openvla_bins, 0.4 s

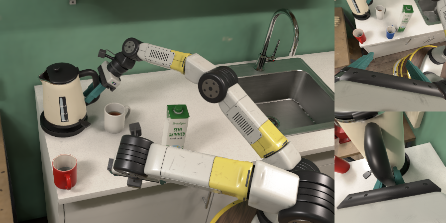R -300 -56 1722, -71 64 30, -30 -66 68, 23. L -71 163 1177, -2 28 96, 98 17 -3, 110. Camera 2140, 11 -75 -65

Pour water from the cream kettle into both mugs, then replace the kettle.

124 135 145 122 130 139 0 128 128 128 128 128 128 255
